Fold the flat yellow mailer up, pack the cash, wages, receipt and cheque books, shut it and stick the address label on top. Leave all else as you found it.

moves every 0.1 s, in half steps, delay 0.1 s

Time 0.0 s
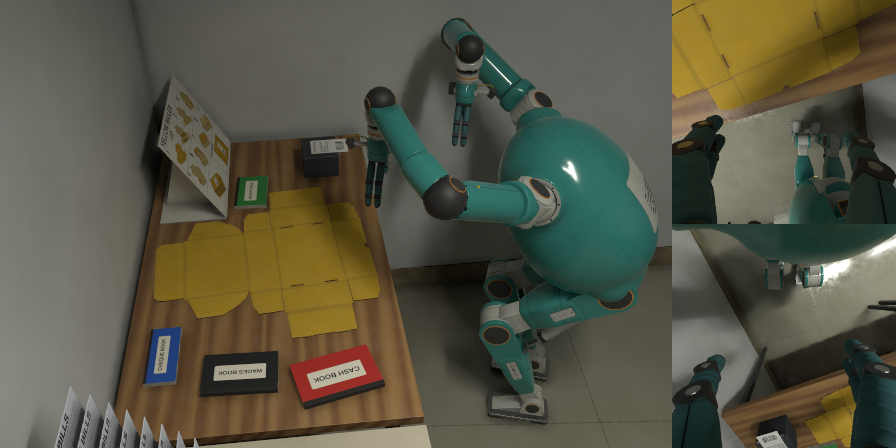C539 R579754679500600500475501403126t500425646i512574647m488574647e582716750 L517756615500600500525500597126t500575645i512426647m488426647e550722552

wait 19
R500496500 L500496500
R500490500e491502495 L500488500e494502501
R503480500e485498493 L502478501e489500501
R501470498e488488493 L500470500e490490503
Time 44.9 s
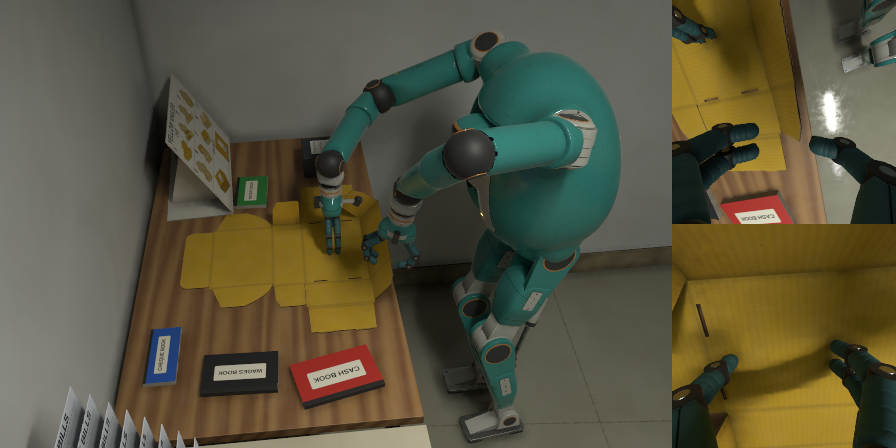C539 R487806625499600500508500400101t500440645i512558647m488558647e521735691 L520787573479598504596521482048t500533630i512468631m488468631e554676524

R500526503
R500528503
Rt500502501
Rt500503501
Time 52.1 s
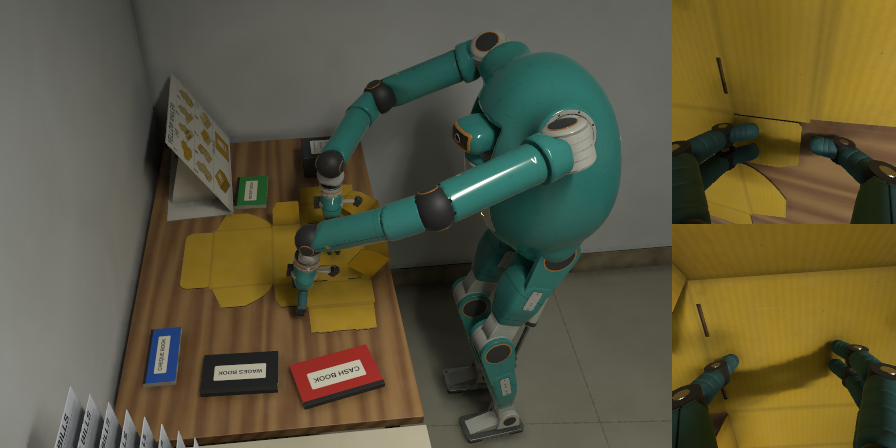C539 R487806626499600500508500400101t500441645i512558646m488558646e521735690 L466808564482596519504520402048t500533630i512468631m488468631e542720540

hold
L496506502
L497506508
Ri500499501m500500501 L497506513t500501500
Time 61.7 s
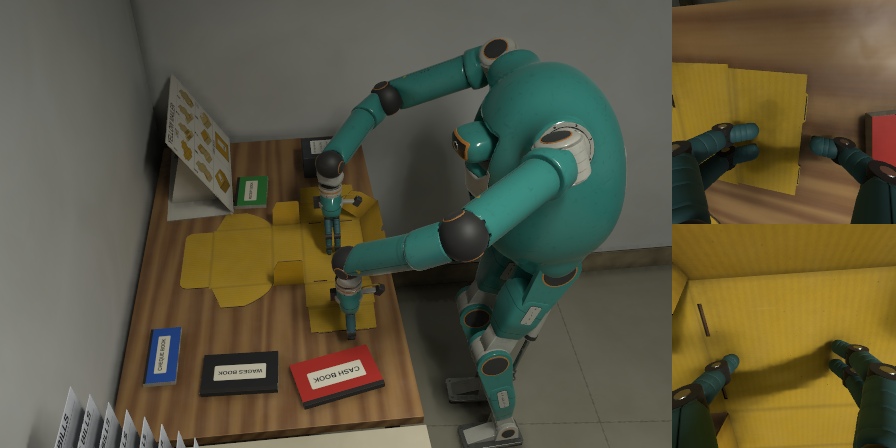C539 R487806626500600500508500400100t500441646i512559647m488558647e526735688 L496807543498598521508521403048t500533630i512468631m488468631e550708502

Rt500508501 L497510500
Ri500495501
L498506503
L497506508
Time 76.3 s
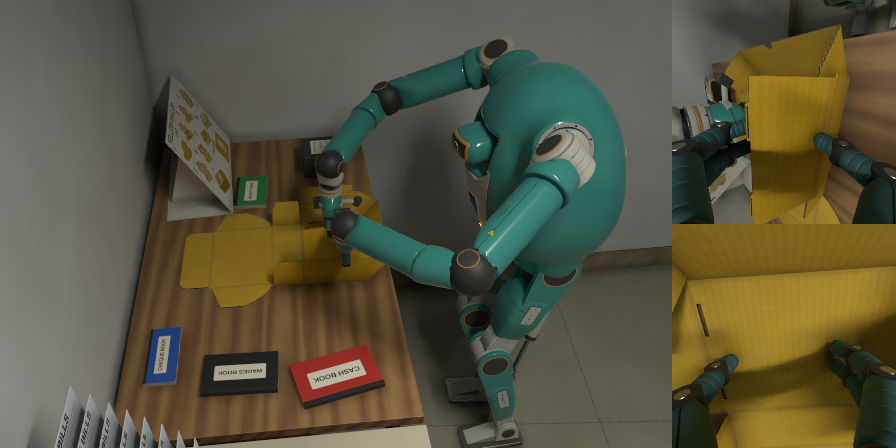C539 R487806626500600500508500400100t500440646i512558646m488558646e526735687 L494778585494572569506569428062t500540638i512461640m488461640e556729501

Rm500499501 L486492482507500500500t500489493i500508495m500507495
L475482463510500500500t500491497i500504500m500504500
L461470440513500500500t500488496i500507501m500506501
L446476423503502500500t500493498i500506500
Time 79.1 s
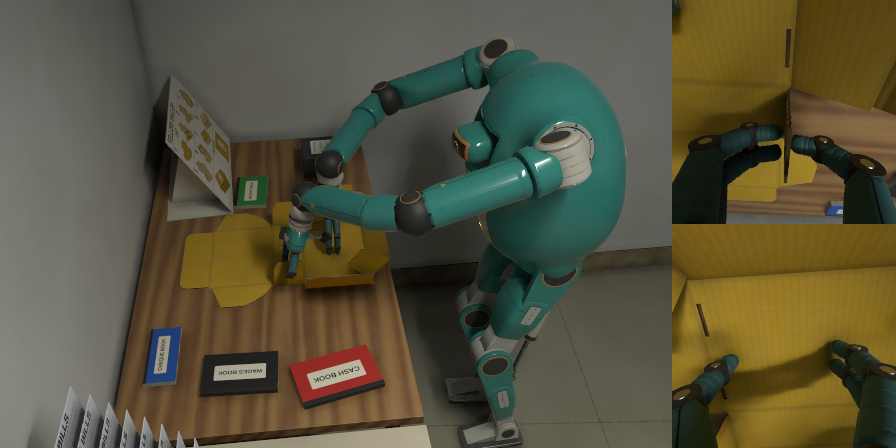C539 R487806626500600500508500400100t500441645i512558646m488558646e526735687 L459798580476597498508500400004t500514630i512492631m488492631e532723540

Lt500495500
Lt500497497i500503498m500503498
Ri500497502 L503502500t500493494i500506495m500506495
L513496500t500488490i500510492m500510492
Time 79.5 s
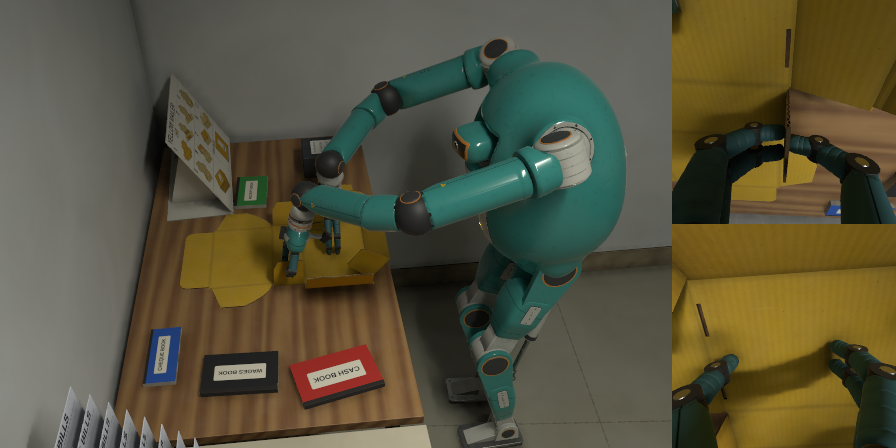C539 R487806626500600500508500400100t500441645i512558646m488558646e526735687 L459798580476597498508500400000t500511631i512494631m488494632e532723540

L524490501i500510493m500510493
L533488503500500500500t500487491i500511493m500511494e506484466
Rm500501500 L539490502m500510495
Ri500497501 L542492504500500500500
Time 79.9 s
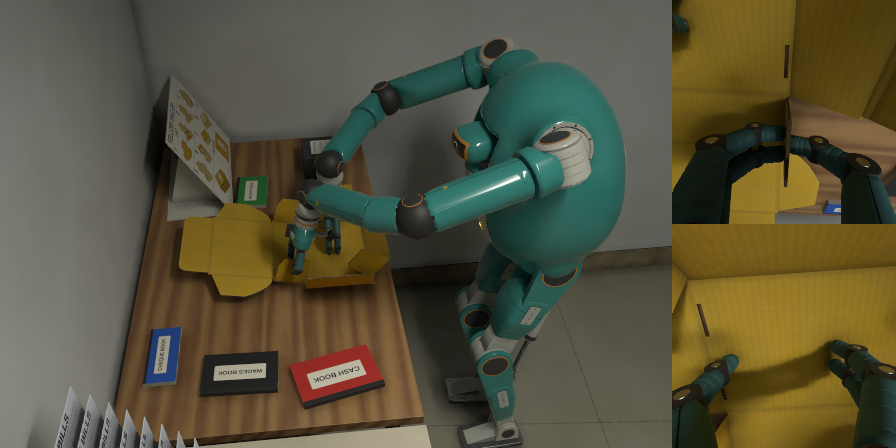C539 R487806626500600500508500400100t500441645i512558647m488558647e526735688 L463796580475597498508500400000t500510629i512495630m488495629e533721535

L545498504
L546504505500500500500
L546512505
L544518506498500499500
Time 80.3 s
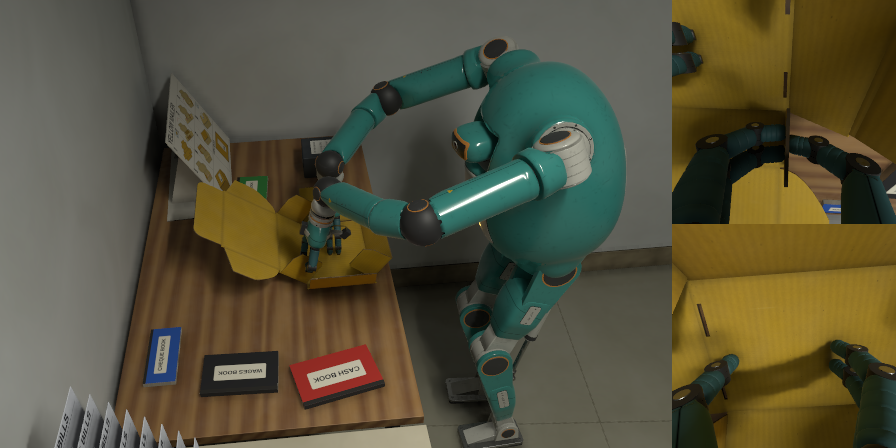C539 R487806625500600500509500400100t500441645i512559647m488558647e526735687 L472795581473596498508501400000t500510629i512495631m488496630e535720528

L542524504498500499500
Rt500505502 L539530505
L535534504
Ri500496501 L529534502501500498500
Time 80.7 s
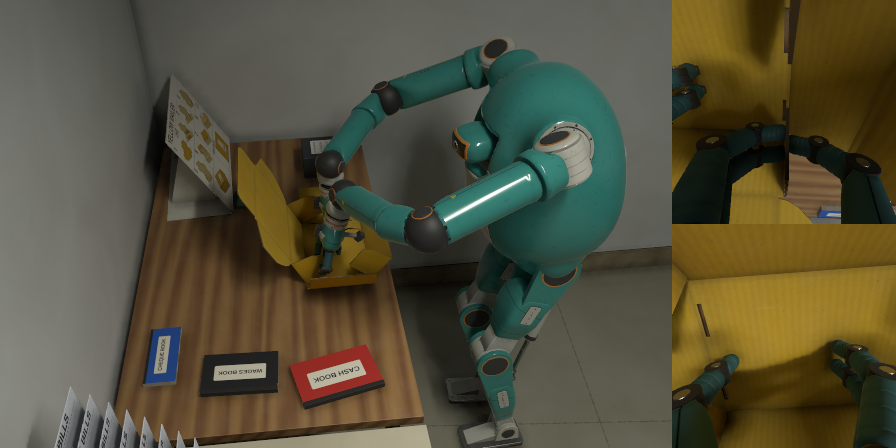C539 R487806625500600500509500400100t500441645i512559647m488558647e526735687 L480798581472596498508500400000t500510629i512495631m488495630e537722525

Rm500499500 L522530501
L513522503
Rt500505501
hold
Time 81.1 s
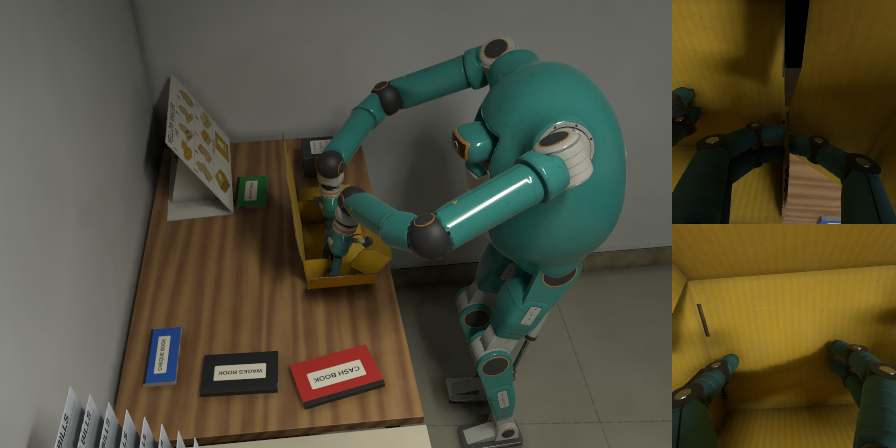C539 R487806625500600501509501400100t500441646i512558647m488558646e526735687 L484803582472596498508501400000t500510629i512495631m488495630e539725523

hold
Lt500486490i500512491m500511495
Rt500505501 L502514501i500513491
L502516501
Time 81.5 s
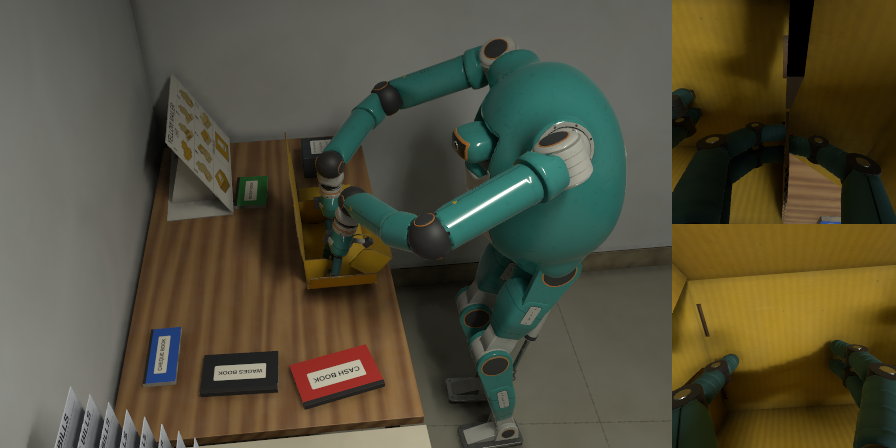C539 R487806625500600500509500400100t500441646i512558647m488558646e526735687 L484803582472596498508501400000t500510629i512495631m488495630e539725523

L502516501i500513490
Ri500496501m500500501 L500516500
L500516500
L500516500
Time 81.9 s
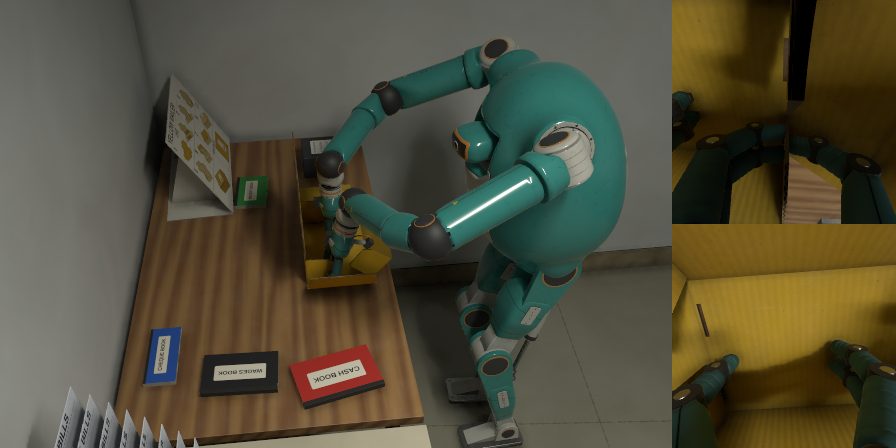C539 R487806625500600500509500400100t500441645i512558647m488558647e526735687 L484804582472596498508501400000t500510629i512495631m488495630e539725523

Rt500504501
hold
hold
R500518507t500497501i500503501m500507500
R500496507t500486500i500512501m500517499 L497516500
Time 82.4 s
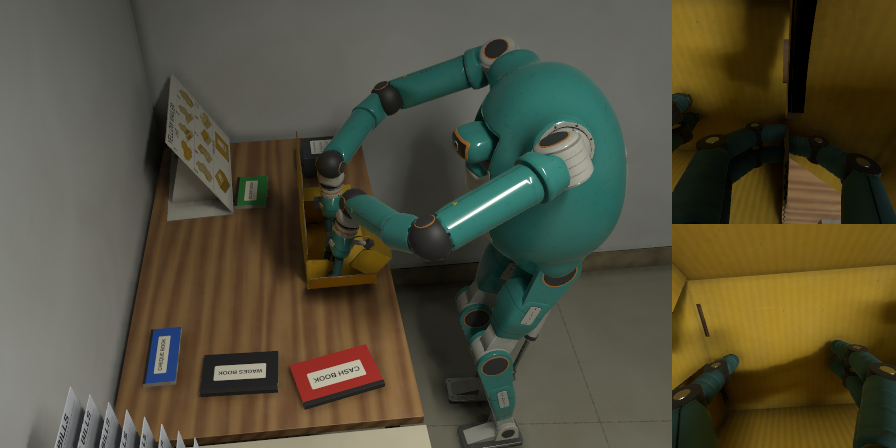C539 R487806625500600500509500400100t500441645i512558647m488558647e526735687 L485804582472596498508501400000t500510629i512495631m488495630e539726523

R499458504t500487501i500512501m500516499 L497518500
R498418503496502499500i500513499
R506398505488508496500t500495499i500506499m500502500
R516398512479518489500
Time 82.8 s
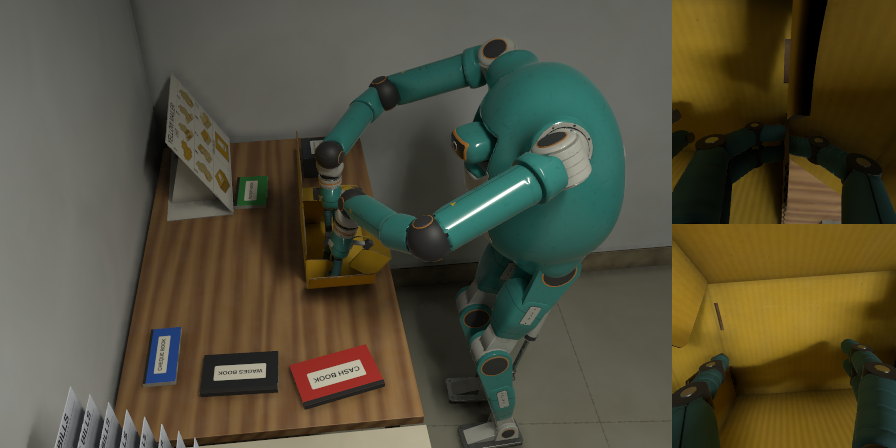C539 R487794626500600498507498400126t500429646i512573647m488575646e524729693 L484805582472596498508501400000t500510628i512495630m488495630e539726524

R529414522463530479500t500497499 L503518500
R541436532451540472500 L503520500t500486492i500514490
R548458537443546469500
R548474537440548469500e582542613 L501522498
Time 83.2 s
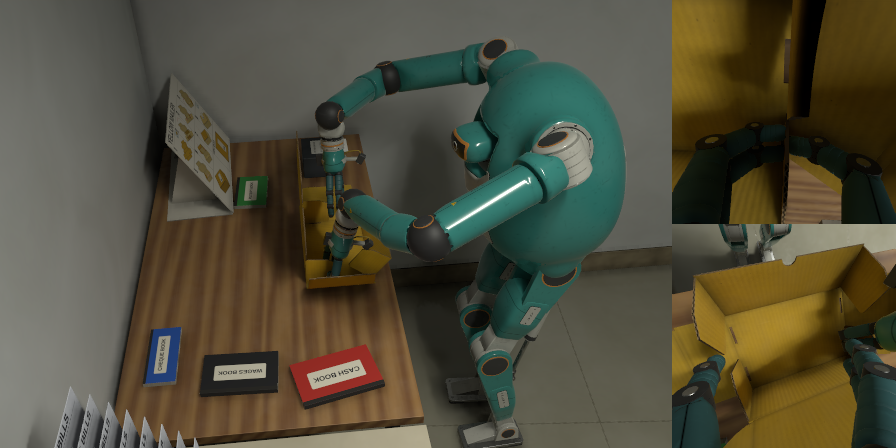C539 R495775631510594468481470407126t500425645i512574647m488574646e533730714 L484805582472596499508501400000t500510628i512495630m488495630e539726524

R549494538440548469500e600550607
R549512538440548469500e618560596 Lt500486491i500512492m500512492
R550532541439548468500
R550546541438548470500
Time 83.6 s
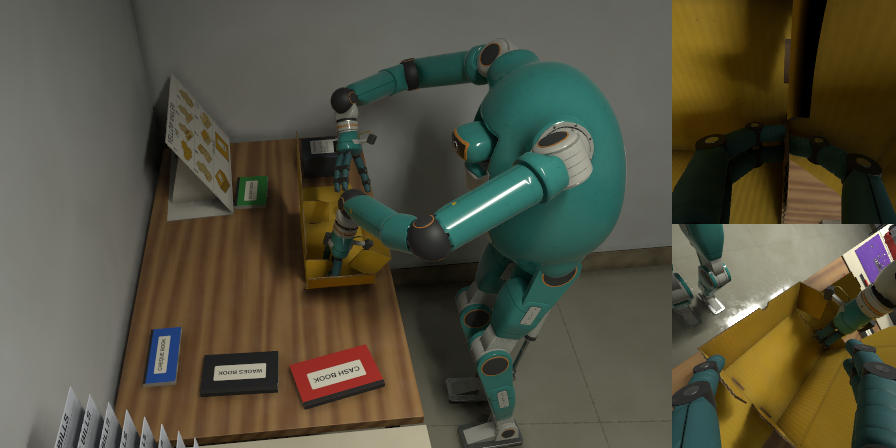C539 R506774638509568427443443441126t500425645i512574647m488574646e557742734 L484805582472596499508501400000t500510628i512495630m488495630e539726524

R545556540441546472500
R535562537445544473500 L503520500
R495562524463532479500
R458558508482516484500
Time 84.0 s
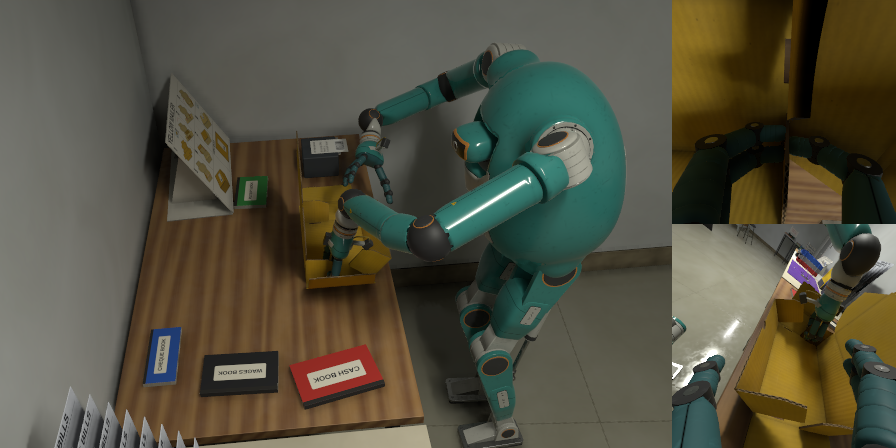C539 R514782644493535407420442484126t500425645i512574647m488574646e581755738 L484805582472596499508501400000t500510628i512495630m488495629e539726524

R438530498495504481500
R438506495502500471500
R439498494504500465500
R444502495503500467500
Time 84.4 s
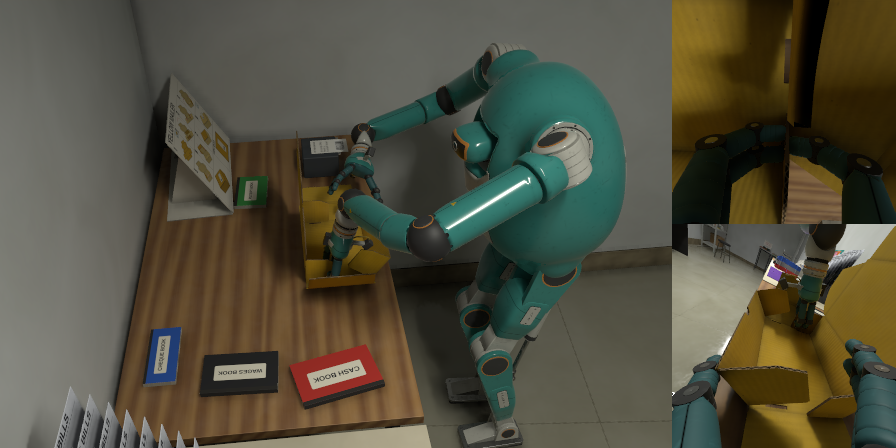C539 R503789645491529405411454494126t500425645i512574647m488574646e575760731 L484805582472596499508501400000t500510628i512495630m488495629e539726524

R457510497501500476500
R471518498502500484500
R487516497
Rt500501501
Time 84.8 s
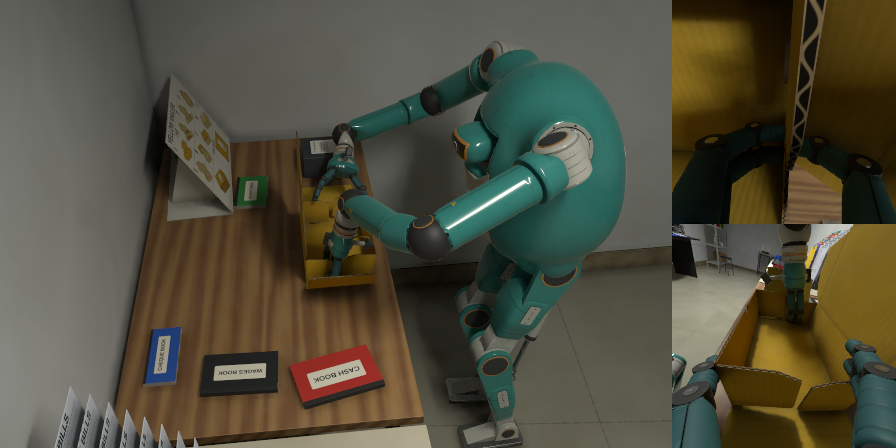C539 R494790644497532405404472493126t500424645i512574647m488574646e564758726 L484805582472596498508501400000t500510628i512495630m488495629e539726524

hold
hold
R497506500t500502501
R497512500
R498514499t500502501
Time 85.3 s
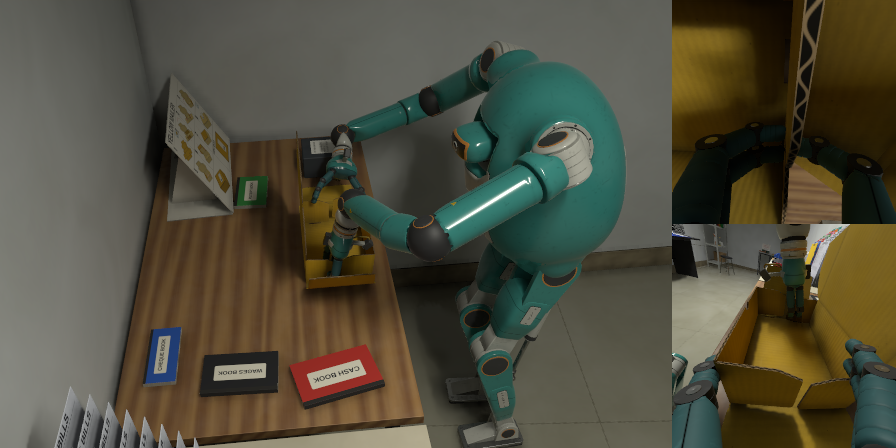C539 R494792644497533405404472493126t500424645i512574647m488574646e563758725 L484805582472596499508501400000t500510628i512495630m488495629e539726524

R498516499
R498518499t500502501
R498520499m500498501
R499524502t500503501
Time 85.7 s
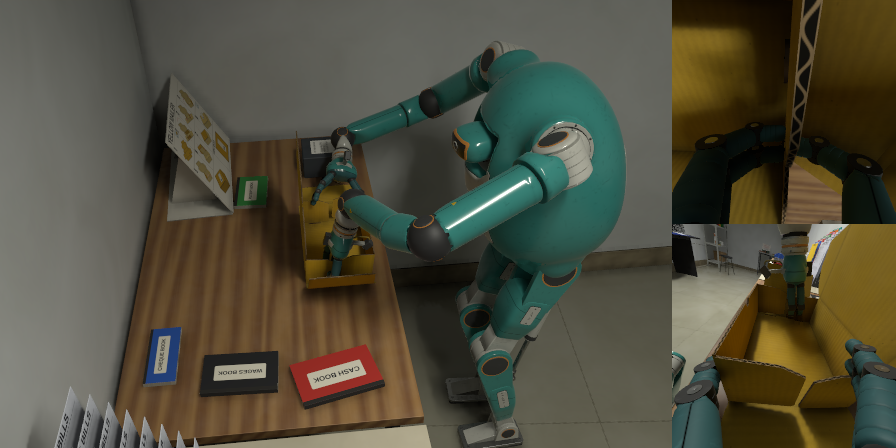C539 R494793644497532405405471493126t500424646i512574647m488576645e564759725 L484805582472596499508501400000t500510628i512495630m488495629e539726524

R498528503m500496502
R497528500502502491500t500501500i500495500m500491502
R498530499m500491502
R500530497i500495500m500491502
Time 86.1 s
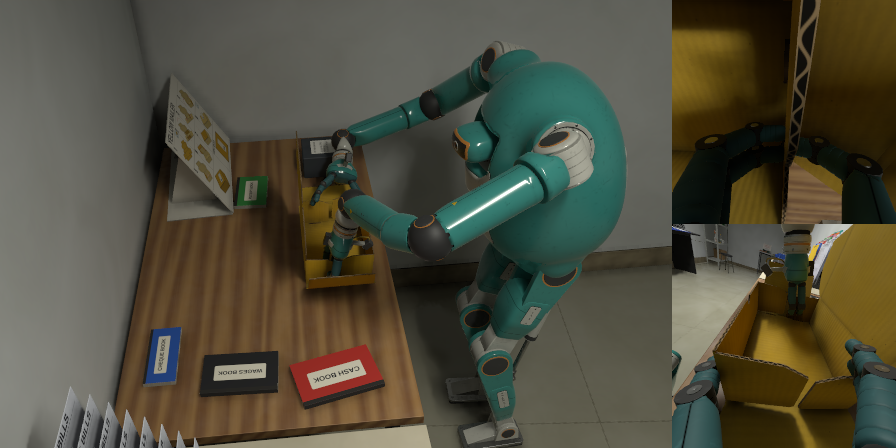C539 R494794643496532405406468493126t500425646i512571647m488577645e564760723 L484805582472596499508501400000t500510628i512495630m488495629e539726524

R499532494i500501500m500494503
R499530494t500505502i500498501m500491504
R498530499t500507502i500497501m500488505
L504518498
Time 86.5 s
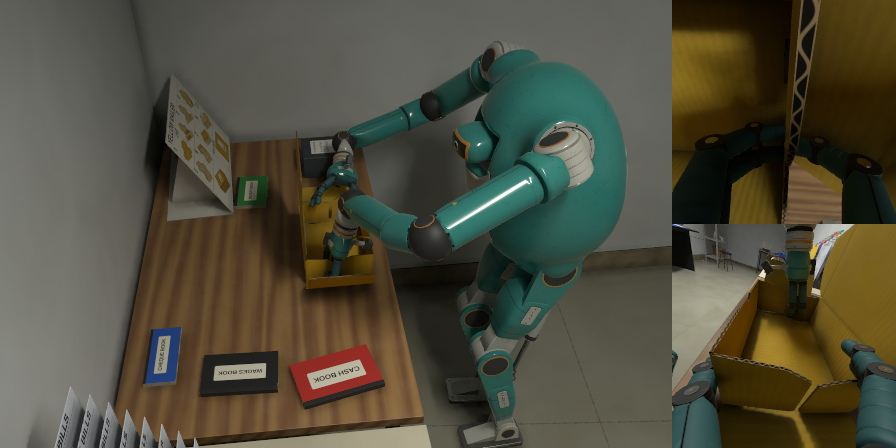C539 R494795642496532405406466493126t500426646i512569647m488580643e564761723 L484805582472596499508501400000t500510628i512495630m488495629e539726524

Rt500505502i500497501
Rt500505502i500497501m500485506
Rt500506502i500497501m500485506
Rt500506502i500497501m500484506
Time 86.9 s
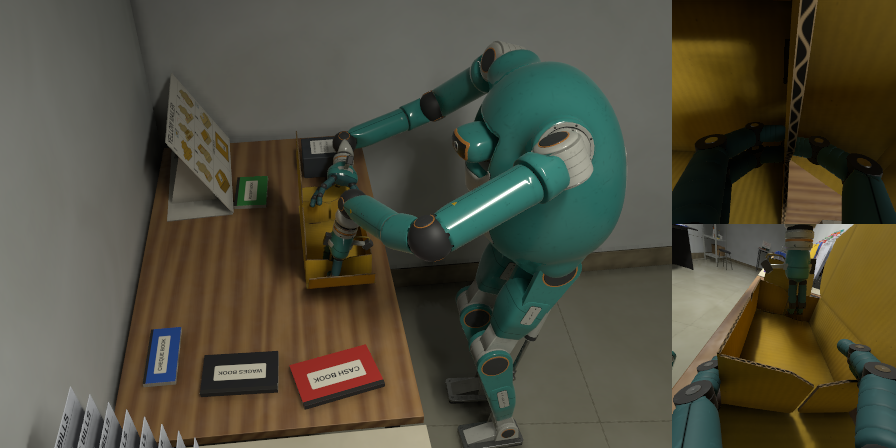C539 R494795642495532405406466493126t500430647i512566648m488579643e564761723 L484805582472596499508501400000t500510628i512495630m488495629e539726524

R500530503t500506502i500497501m500483506
Rt500506502i500497501
R499532502 Lt500493496i500506497m500506497
Rt500506501i500498500 Lt500501500i500501500m500501500
Lt500502500i500499500m500499500
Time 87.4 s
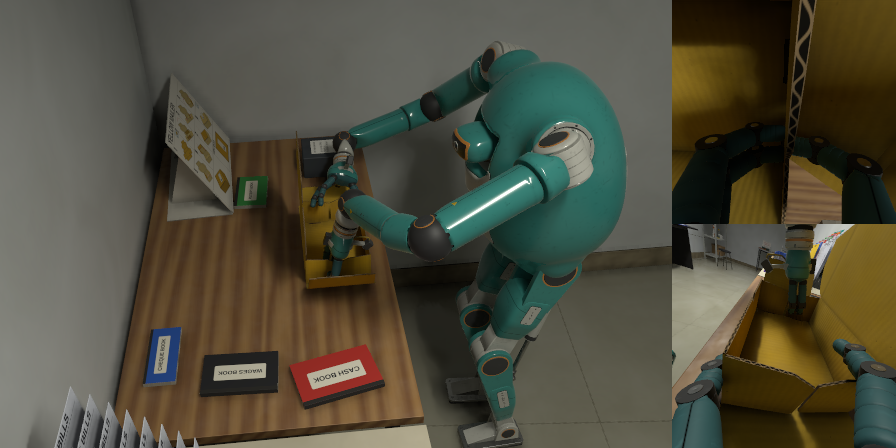C539 R494795642495532405407465493121t500432648i512562650m488578643e564761723 L484805582472596499508501400000t500510628i512495630m488495629e539726524

Rm500483506 L501516498t500503500i500497500m500497500
R500532503 Lt500503500i500496500m500496500
Lt500506501i500492500m500492500
Rt500507502i500499500m500482506 Lt500507502i500492501m500492501
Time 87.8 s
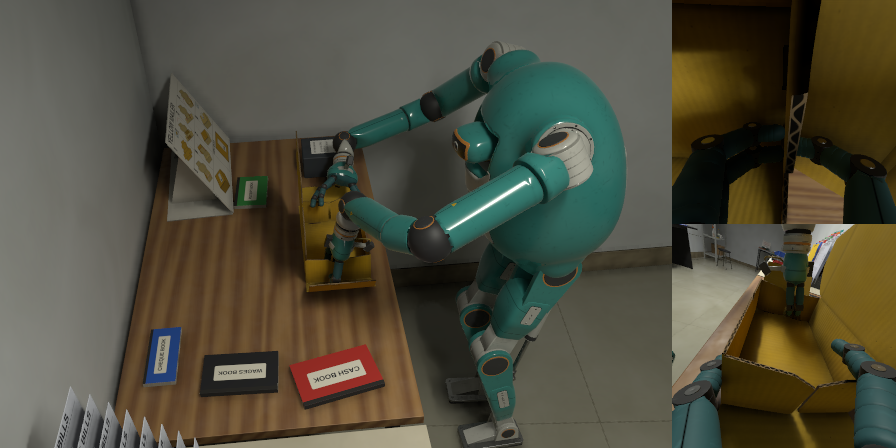C539 R494795642495532405407465493119t500433648i512560649m488578643e564761723 L485807582473596498508501400005t500514628i512492630m488492630e539727524

R500534503 Lt500506502m500494501
Lt500505502
R500536503 Li500499500
L497496500
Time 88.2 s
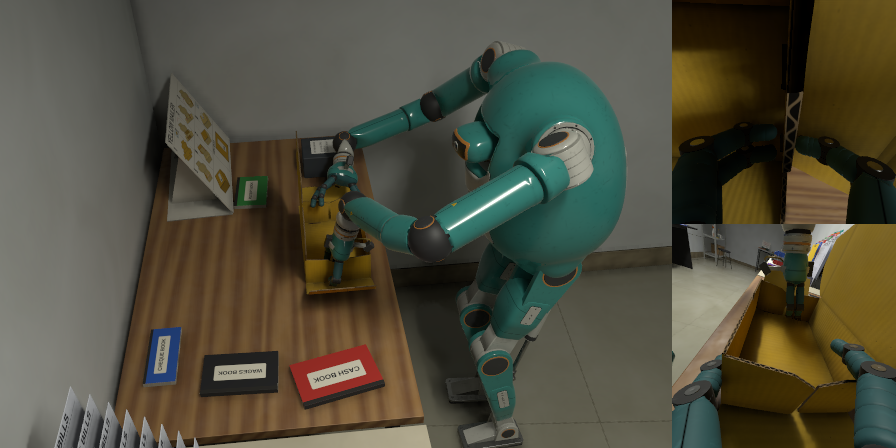C539 R493795642495532405407465493119t500433648i512559649m488577643e564761723 L485807582472596498508501400018t500520630i512485631m488485630e539727524

L497478500
L496458499t500508500i500491500m500491500
L496442499t500513502i500483501m500482501
L497422498t500515508i500480509m500479509
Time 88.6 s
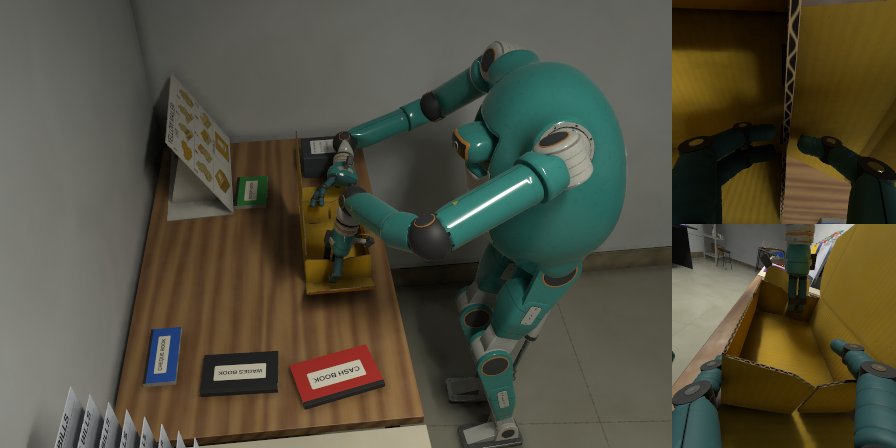C539 R493795642495532405407465493119t500433648i512559649m488578643e564761723 L485800582472596498508501400027t500525630i512481631m488481631e539722522

L498402493501500496500t500513510
L508396476510502487500t500508507i500490507m500490507
L522406449521502473500i500494504m500495504
L532426419534504466500i500497502
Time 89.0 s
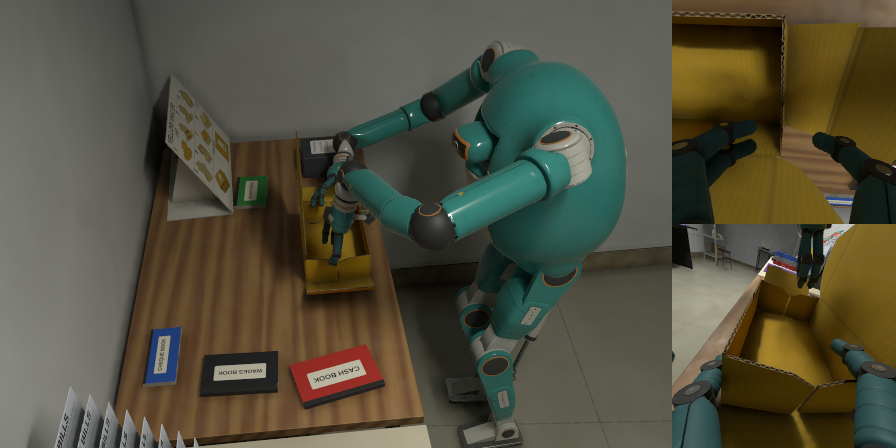C539 R493795642495532405407465493119t500433648i512559649m488578643e564761723 L487778578478597504508505400061t500540640i512462640m488462640e542711513

L532446399543506467500m500499501e576476404
L527474392545506477500
L519498393546502490500
L512514409540500498500
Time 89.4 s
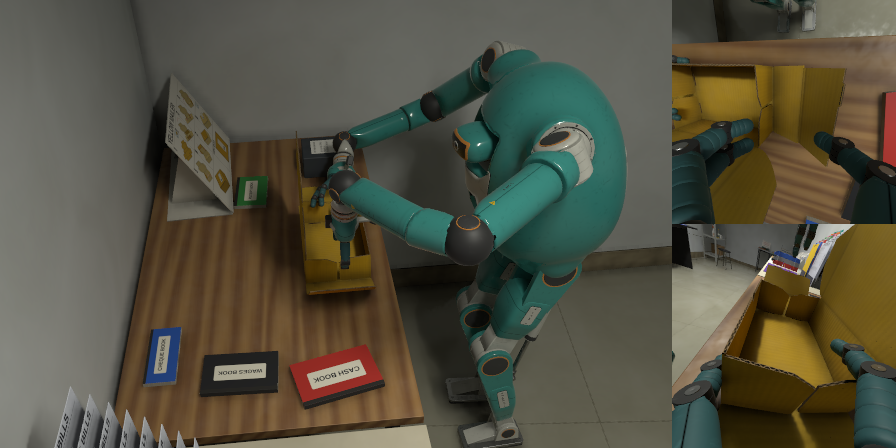C539 R493795642495532405407465493119t500433648i512559649m488578643e564761723 L494768560496595530507530405064t500541640i512460641m488460641e555708498

L504514432527500501500
L499510462514500501500
L497508485
hold
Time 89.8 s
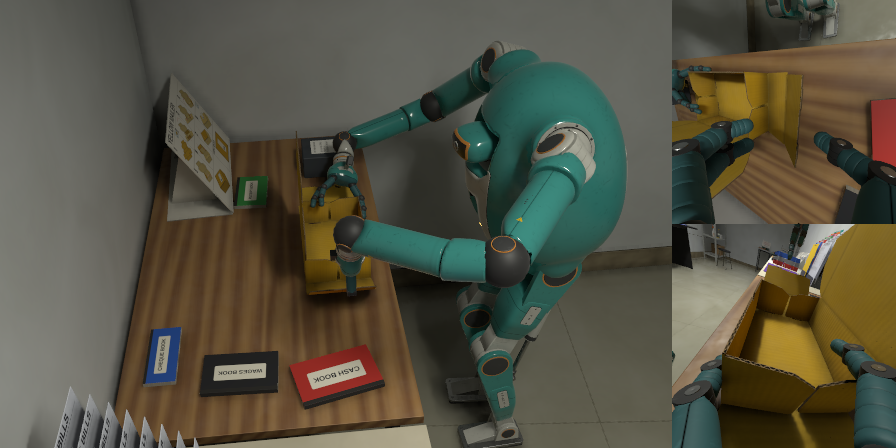C539 R493795642495532405407465493119t500433648i512559649m488578643e564761723 L497769545495587550507550414063t500541640i512460641m488460641e568712488

hold
hold
hold
L500512500521498499500t500505505i500496505m500496505
L503522500543496500500
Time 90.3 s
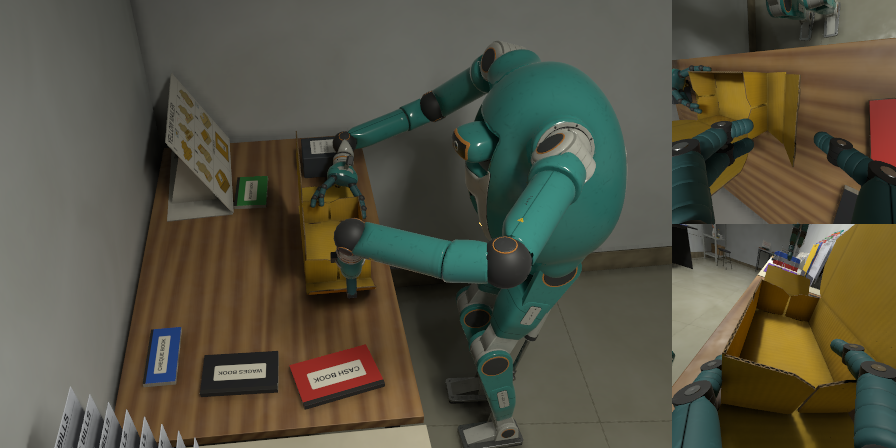C539 R493795642495532405407465493119t500433648i512559649m488578643e564761723 L497770546495584555507555417066t500542641i512459642m488459642e569713488

L501532498549496502500
L498532506550498503500t500502502i500498502m500498502e522560501
L495536516552500505500e513570513
L492538524554500506500t500504500i500496500m500496500e507582523
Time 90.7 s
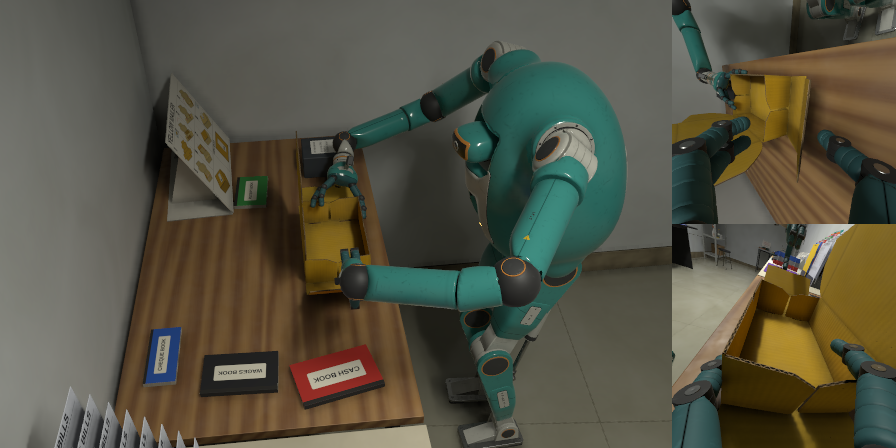C539 R493795642495532405407465493119t500433648i512559649m488578643e564761723 L498776547492557581506582443075t500546645i512455647m488454647e574726488

L493536532550498503500t500503500i500497500m500497500
L491528538548498504500t500504500i500496500m500496500
L491518541542500504500t500504500i500496500m500496500e499580547
L493510542533500503500e501572548
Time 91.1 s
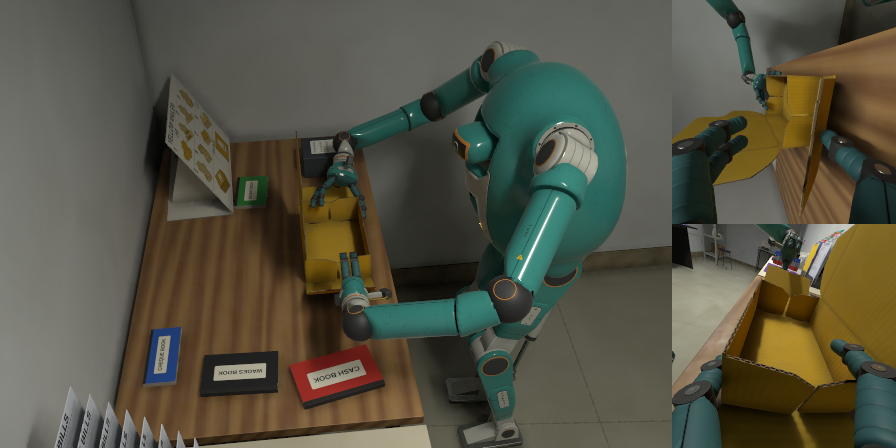C539 R493795642495532405407465493119t500433648i512559649m488578643e564761723 L497781554490528595503596472081t500550645i512451647m488451647e573740494

L492496550522500501500t500503500i500496500m500497500e502554540
L490482555514500501500t500502500m500497500e501536528
L488482559512500501500t500502500m500498500
L489486560513500500500
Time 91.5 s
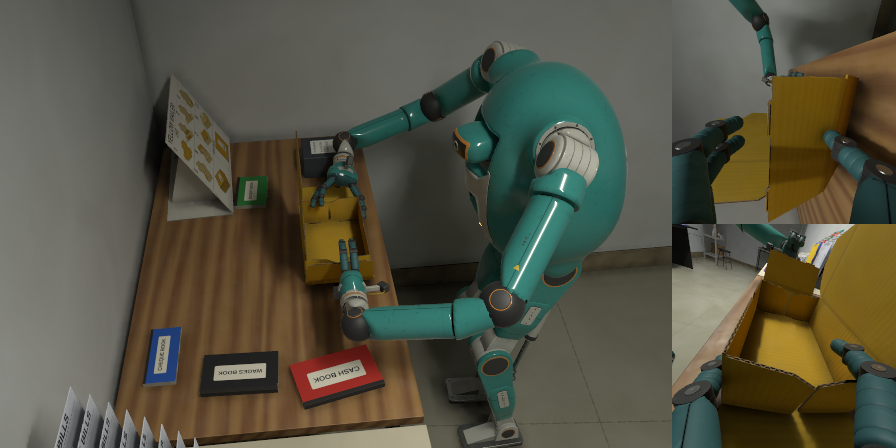C539 R494795642495532405407465493119t500433648i512559649m488578643e564761723 L496778567490512599501599488089t500553645i512447647m488448647e573753504

L489492557517500501500
L491500551522500501500t500495500i500504500m500504500
L493512525529498502500t500488495i500511496m500512496e500546553
L494522501533498503500t500500499i500512496m500512495e497548560
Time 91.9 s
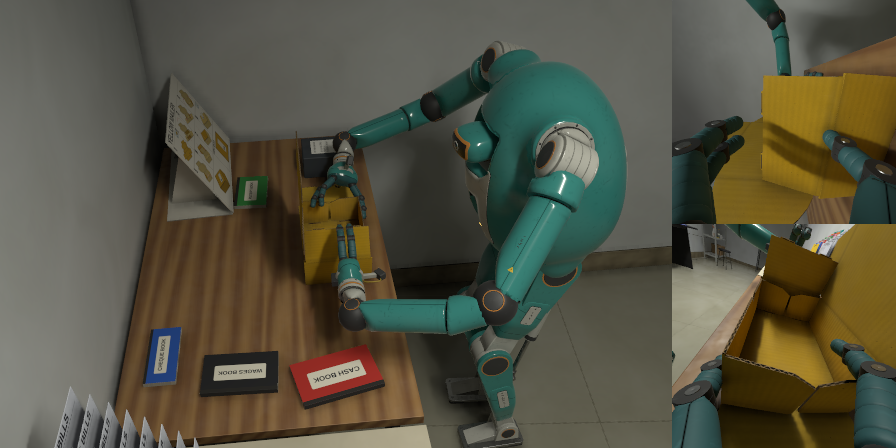C539 R493795642495532405407465493119t500433648i512559649m488578643e564761723 L495777576490496599500600504080t500549645i512451646m488452646e572760512

L495524494529500502500t500503501i500513489m500513489e490534555
L495518496519500502500i500513487m500513487e488520541
L496518502i500511489m500511490e492512527
L496518505i500510494m500510494e495508516
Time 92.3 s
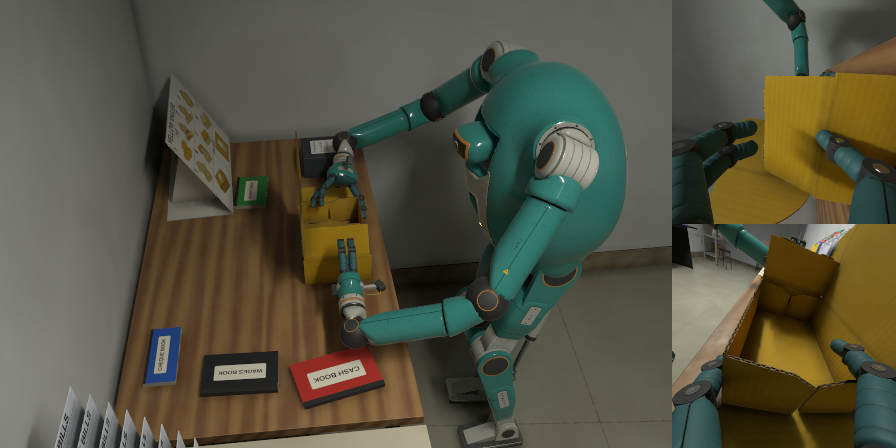C539 R493795642495532405407465493119t500433648i512559649m488578643e564761723 L495779575490481598498598519059t500544645i512467634m488468634e571765520

L495518506t500509500i500509498m500509498e496506512
L495518509i500506499m500506499
L495516514497500498500i500505500m500505500
L493514515t500514501i500500499m500500499
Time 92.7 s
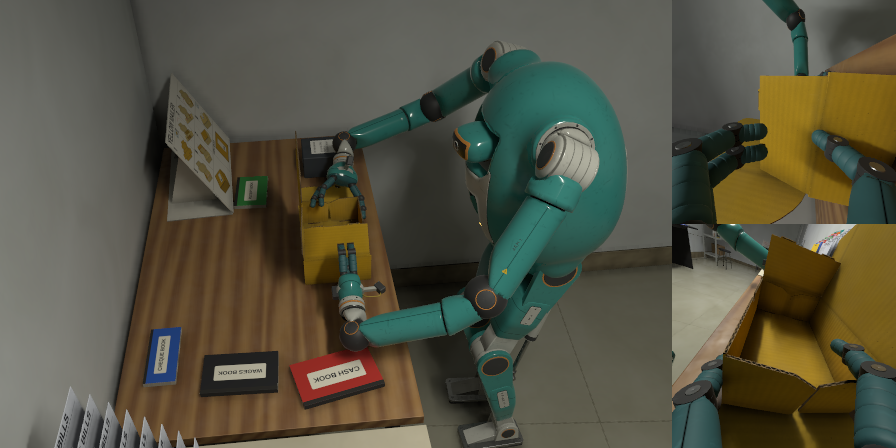C539 R493795642495532405407465493118t500433648i512559649m488578643e564761723 L495781576489481598498598519045t500539644i512477631m488477631e570766522

L494514518496502499500t500503501i500506498m500506498
L494514521496502499500t500487499i500517496m500516496
L495512524496500499500t500494500i500514498m500514498
L495508524496500499500t500501498m500509499
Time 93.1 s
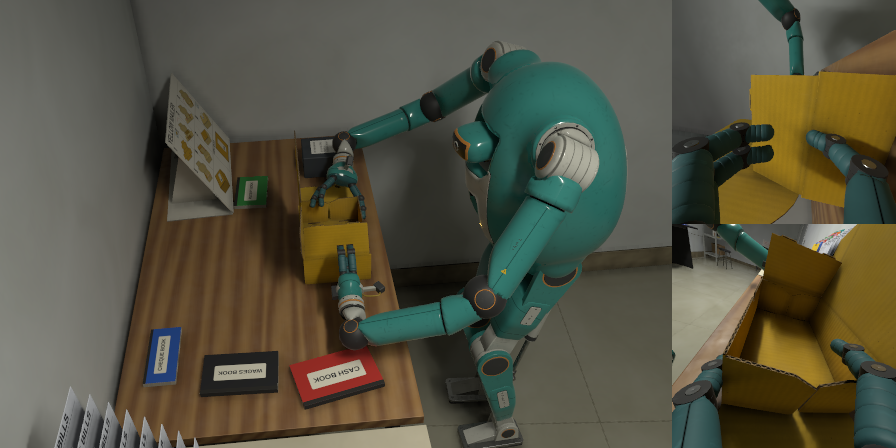C539 R493795642495532405407465493119t500433648i512559649m488578643e564761723 L495783578489484598499599516020t500527642i512489628m488489628e570767523

L494508518496502499500t500506496i500493503m500493503
L495508516496502499500t500497488i500490503m500490503
L495508514496500499500t500494486
L495508509496500499500t500492487
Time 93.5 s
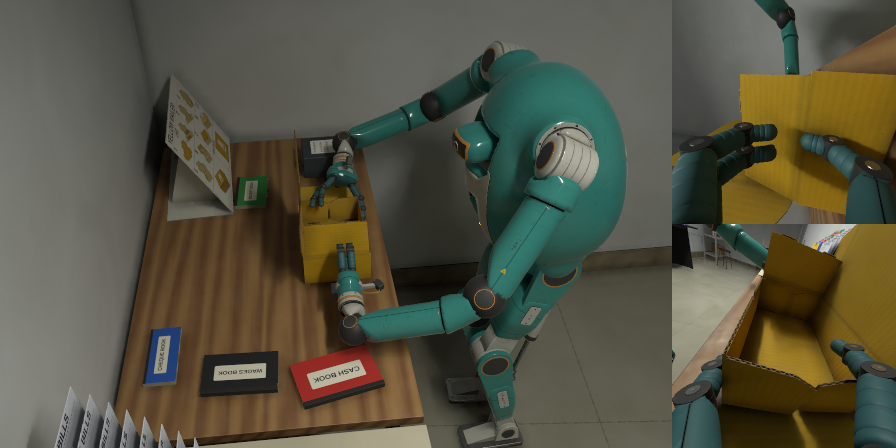C539 R493795642495532405407465493118t500434648i512559649m488578643e564761723 L495785581490488599499599512023t500523631i512483631m488483631e570767523

L496510502496500499500t500495494i500498500
L496510499496500499500t500499502
L496510502494500498500t500501505
R502536504 L496508502
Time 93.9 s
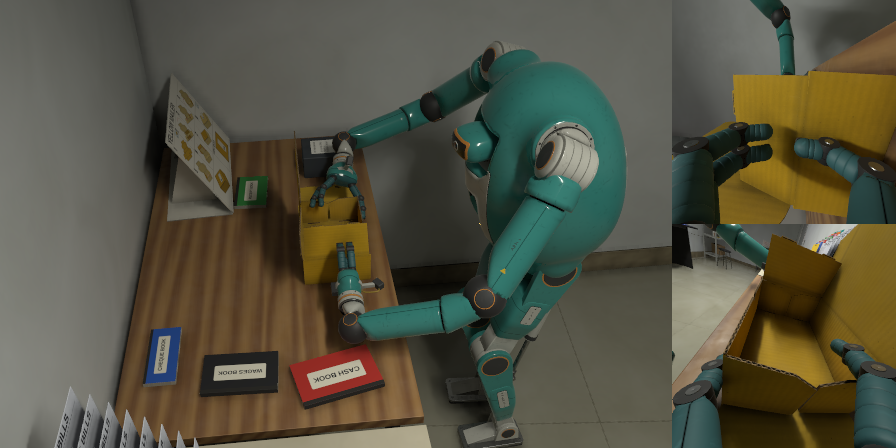C539 R493795642495532405407465493118t500434648i512559649m488578643e564761723 L495786581490491599499600509021t500519627i512481631m488481631e570766523

L496510502496500499500t500501502
L496510502494500498500
hold
hold
